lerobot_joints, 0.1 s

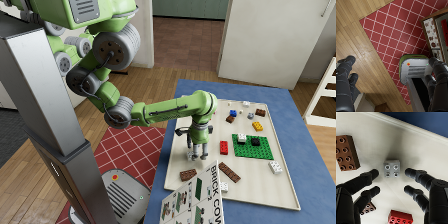R joints 61 -47 67 91 123 144 16, 211 -432 907, 0 0 -100, 69 72 0, 46, tips 18 -31 146, 18 31 146, -18 31 147, -18 -31 147. L joints 21 -11 88 33 124 143 -168, 490 359 997, 0 0 -100, 0 -100 0, 126, tips 18 74 147, 18 -74 147, -18 -74 147, -18 74 147. Torso joints 750. Base. Camera -299 -654 1580, 62 44 -65, 59 -81 1
{"right_j1.pos": 61.1, "right_j2.pos": -46.6, "right_j3.pos": 66.9, "right_j4.pos": 91.0, "right_j5.pos": 122.8, "right_j6.pos": 144.4, "right_j7.pos": 15.6, "right_grip.pos": 37, "right_thumb_x.pos": 18.0, "right_thumb_y.pos": -30.9, "right_thumb_z.pos": 146.4, "right_index_x.pos": 18.4, "right_index_y.pos": 31.1, "right_index_z.pos": 146.2, "right_middle_x.pos": -18.4, "right_middle_y.pos": 30.8, "right_middle_z.pos": 146.8, "right_ring_x.pos": -18.4, "right_ring_y.pos": -31.3, "right_ring_z.pos": 146.5, "left_j1.pos": 21.5, "left_j2.pos": -10.7, "left_j3.pos": 88.4, "left_j4.pos": 32.6, "left_j5.pos": 123.8, "left_j6.pos": 143.0, "left_j7.pos": -167.7, "left_grip.pos": 100, "left_thumb_x.pos": 18.4, "left_thumb_y.pos": 74.0, "left_thumb_z.pos": 146.6, "left_index_x.pos": 18.4, "left_index_y.pos": -74.1, "left_index_z.pos": 146.5, "left_middle_x.pos": -18.4, "left_middle_y.pos": -74.1, "left_middle_z.pos": 146.5, "left_ring_x.pos": -18.4, "left_ring_y.pos": 74.1, "left_ring_z.pos": 146.5, "t1.pos": 750.1, "forward.pos": 0.0, "left.pos": 0.0, "turn_left.pos": 0.0}

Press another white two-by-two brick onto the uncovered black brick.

{"right_j1.pos": 61.2, "right_j2.pos": -45.4, "right_j3.pos": 63.8, "right_j4.pos": 91.6, "right_j5.pos": 124.6, "right_j6.pos": 142.0, "right_j7.pos": 17.4, "right_grip.pos": 36, "right_thumb_x.pos": 18.0, "right_thumb_y.pos": -30.8, "right_thumb_z.pos": 146.4, "right_index_x.pos": 18.4, "right_index_y.pos": 30.8, "right_index_z.pos": 146.3, "right_middle_x.pos": -18.4, "right_middle_y.pos": 30.9, "right_middle_z.pos": 146.7, "right_ring_x.pos": -18.4, "right_ring_y.pos": -31.6, "right_ring_z.pos": 146.5, "left_j1.pos": 21.5, "left_j2.pos": -10.7, "left_j3.pos": 88.4, "left_j4.pos": 32.6, "left_j5.pos": 123.8, "left_j6.pos": 143.0, "left_j7.pos": -167.7, "left_grip.pos": 100, "left_thumb_x.pos": 18.4, "left_thumb_y.pos": 74.0, "left_thumb_z.pos": 146.6, "left_index_x.pos": 18.4, "left_index_y.pos": -74.1, "left_index_z.pos": 146.5, "left_middle_x.pos": -18.4, "left_middle_y.pos": -74.1, "left_middle_z.pos": 146.5, "left_ring_x.pos": -18.4, "left_ring_y.pos": 74.1, "left_ring_z.pos": 146.5, "t1.pos": 750.1, "forward.pos": 0.0, "left.pos": 0.1, "turn_left.pos": 0.0}
